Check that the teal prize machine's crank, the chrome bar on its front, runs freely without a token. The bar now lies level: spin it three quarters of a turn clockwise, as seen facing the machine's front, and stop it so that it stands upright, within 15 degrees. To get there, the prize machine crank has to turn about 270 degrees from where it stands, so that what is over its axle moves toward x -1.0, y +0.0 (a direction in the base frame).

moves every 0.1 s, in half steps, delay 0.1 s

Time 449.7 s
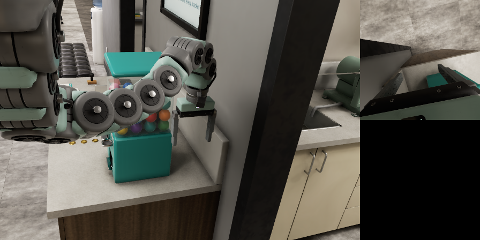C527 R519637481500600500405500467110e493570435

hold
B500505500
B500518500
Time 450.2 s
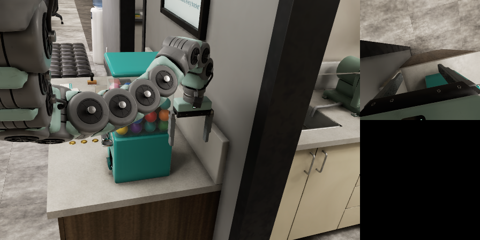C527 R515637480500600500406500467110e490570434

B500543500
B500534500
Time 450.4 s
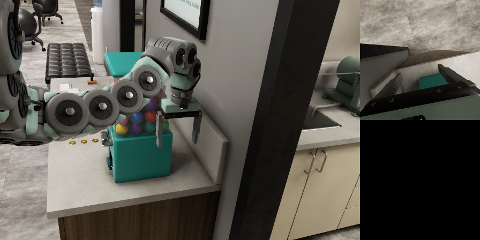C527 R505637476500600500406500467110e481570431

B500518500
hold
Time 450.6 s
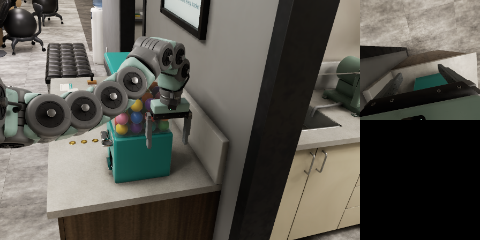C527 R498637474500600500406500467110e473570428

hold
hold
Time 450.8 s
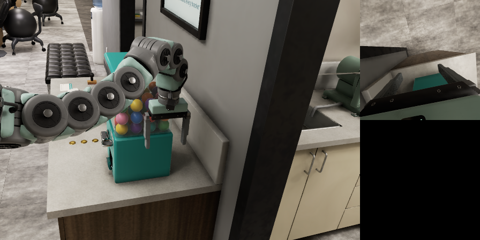C527 R499637474500600500406500467110e472570427

hold
hold
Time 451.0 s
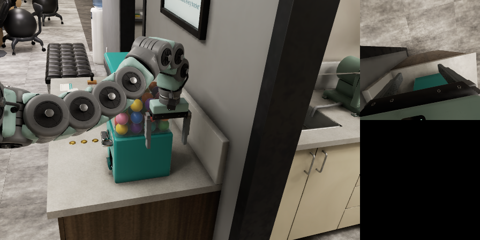C527 R499637474500600500406500467110e472570427

R503484507498502496500e479482523
R503464514494506494500e462462545
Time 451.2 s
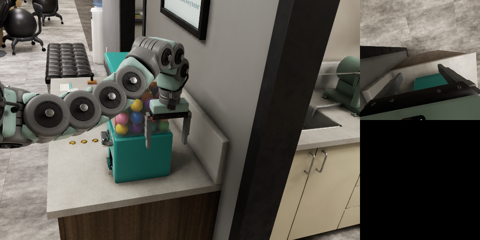C527 R499637474500600500405500467110e473570428

R498436520492504490500e441438565
R496418511488500486500e425422572
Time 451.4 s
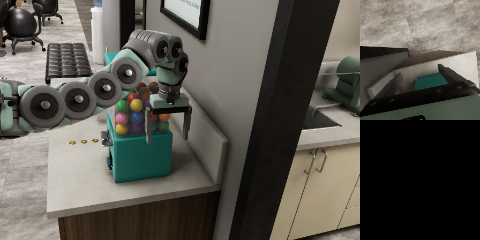C527 R500632476503600498405502470110e469567432

R482400508483492481500e404410571
R474388501478486475500e390408567
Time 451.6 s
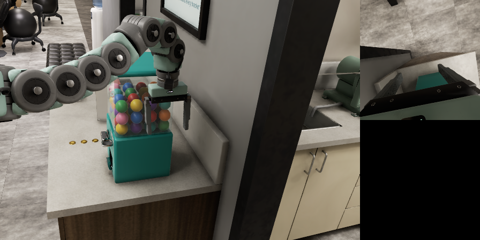C527 R499623477508599494405505469110e462559439

R462384501474480470500e379418558
R453386500471474466500e371434549
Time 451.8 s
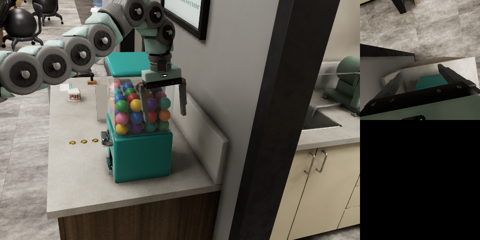C527 R496611477517598487408511462110e451549445

R442390503469468465500e366452541
R435394508466464463500e361466534
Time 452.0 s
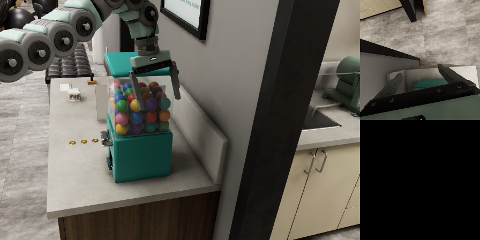C527 R491600477530593481414518452110e438542450

R429404514464460462500
R421412523460454462500
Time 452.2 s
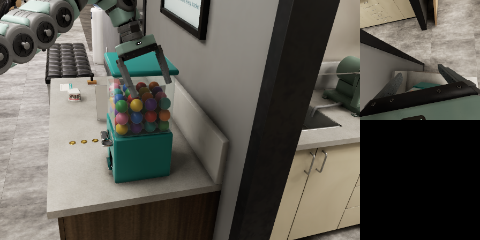C527 R484589478545586475424522439110e424538453

R419422531456450464500
R416432539453448465500
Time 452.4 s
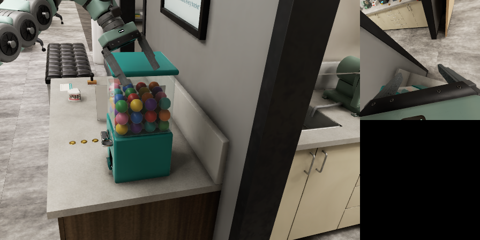C527 R476581481559576473438521424110e410538455

R421446543451448466500
R421460546447448468500
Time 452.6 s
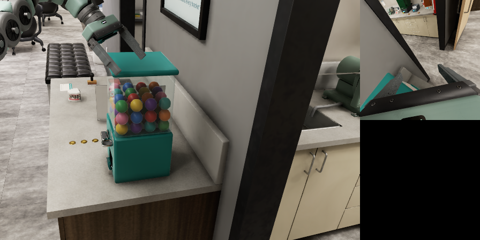C527 R467574485573564474456514411110e397540456

R425472548442448472500
R426482549439450473500
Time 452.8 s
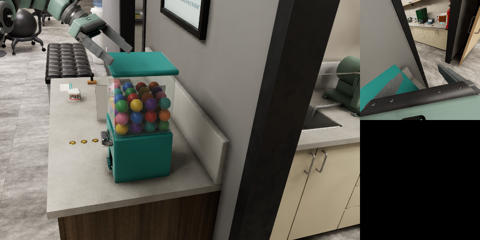C527 R459570490583550477474499403110e386542455

R429490553438450475500
R434498552436452478500
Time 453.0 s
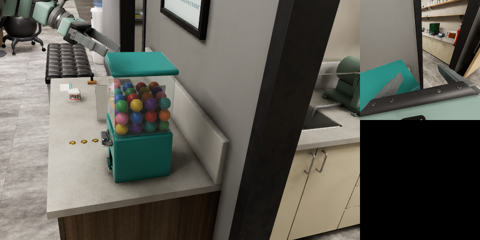C527 R452569495591537483490478403110e377543454

R440508550435456480500
R443514550433458479500e458502492
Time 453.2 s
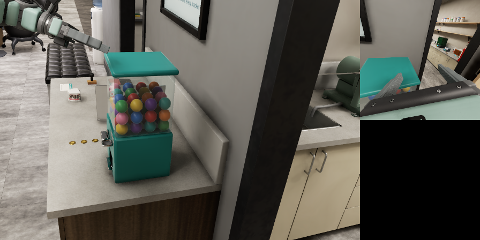C527 R445569500596526491504456410110e370543453

R446518547432460478500e463526487
R449524546432462478500e469526489
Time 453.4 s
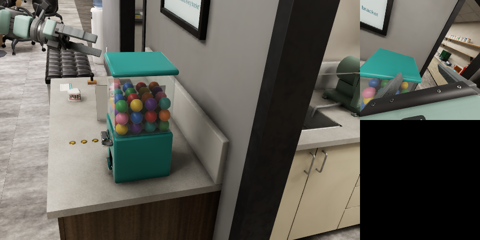C527 R439570505599517500511435425110e366543453

R453528547430464477500
R454526550430466477500e482506499
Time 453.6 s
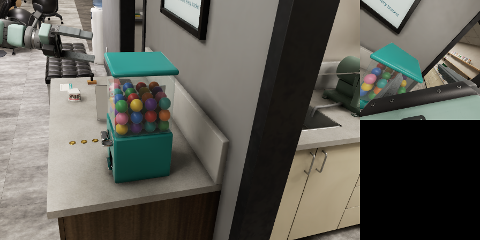C527 R433573510599509510513417445110e363547452

R461530542435470475500
R464528537443474478500
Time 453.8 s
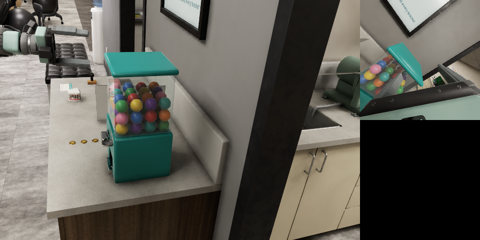C527 R429576515598504520510405470110e361547452

R474520531456478483500
R481516524468484488500
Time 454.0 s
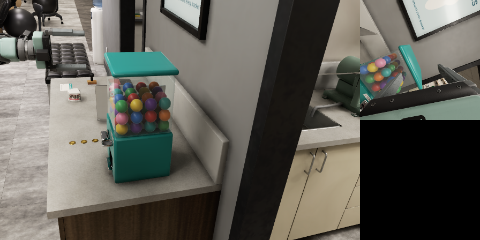C527 R425578519596500528504401489110e360549451

R490510513482492494500
hold
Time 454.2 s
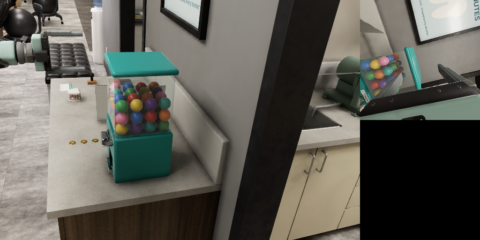C527 R423580521595499533499400499110e360549451

R499500502
hold
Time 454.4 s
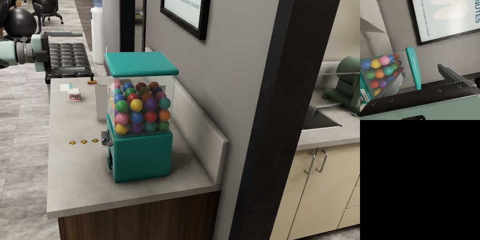C527 R423580521594500533500400500110e360550451

hold
hold
R500506500e498508499
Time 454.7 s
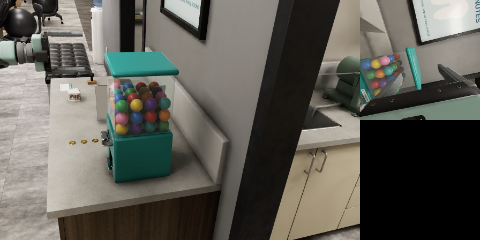C527 R423580521594500533500400500110e360550452

R500514500e500514500
R501524498e498524499
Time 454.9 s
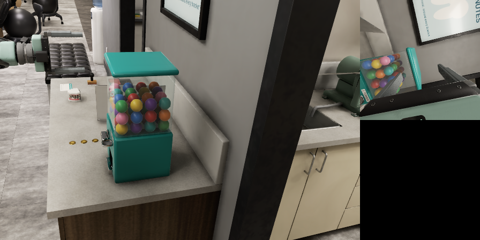C527 R423581521594500533500400500110e360550451

R502528501
R500536500e500536500
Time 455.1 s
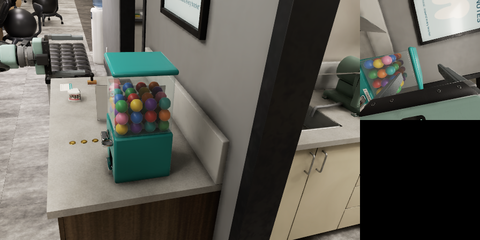C527 R423584521594500533500400500110e360552451

R500542500e502540501
R501552498e500548500
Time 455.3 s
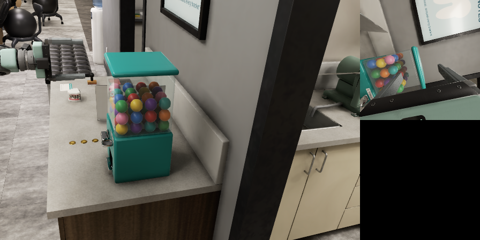C527 R423588521594500533500400500110e359556451

R500548500e500548500
R500548500e500548500
